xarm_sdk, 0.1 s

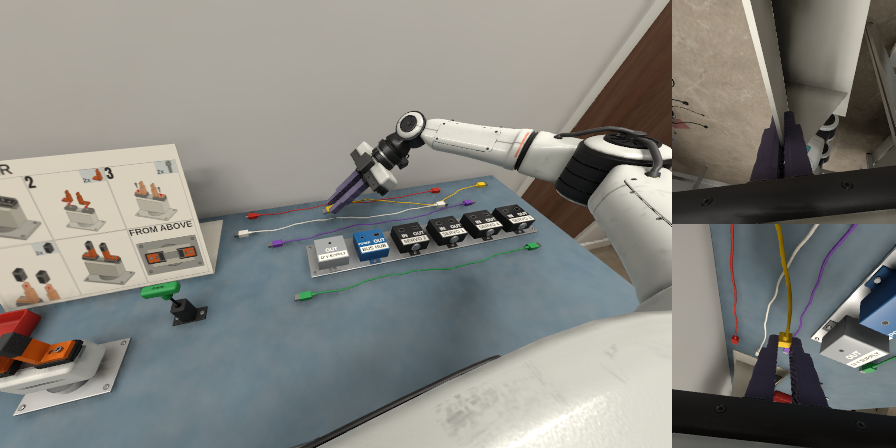R 572 -176 938, 12 68 -73, -98 -3 -19, 15. L 18 616 809, -21 -49 -85, 96 5 -27, 3. Base. Head -20 46. Camera 146 -27 1332, 65 -24 -72, -34 -94 0
right.set_servo_cartesian([572.3, -175.8, 937.8, -165.4, 41.4, -78.4])
right.set_gripper_position(99)
left.set_servo_cartesian([18.0, 616.3, 808.8, -162.3, 27.4, 101.1])
left.set_gripper_position(18)
base.move(0.0, 0.0, 0.0)
head.move(-20.1, 45.9)

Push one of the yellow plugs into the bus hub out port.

right.set_servo_cartesian([550.8, -184.1, 951.1, -162.7, 35.0, -70.9])
right.set_gripper_position(0)
left.set_servo_cartesian([18.0, 616.2, 809.6, -162.3, 27.4, 101.1])
left.set_gripper_position(3)
head.move(-20.0, 45.8)
